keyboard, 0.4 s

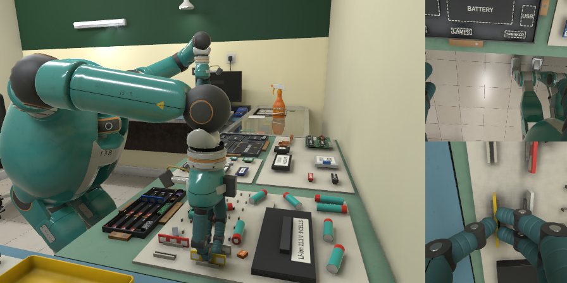R -12 291 438, -1 100 0, 30 0 95, 0, tips 0 -8 145, 12 7 146, -12 7 146. L -42 123 1237, 0 100 0, -29 0 -96, 126, tips 0 75 145, 12 -74 147, -12 -74 147. Base. Camera 327, 0 24 97, 100 2 0

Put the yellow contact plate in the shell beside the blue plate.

R> a16 r30 w17
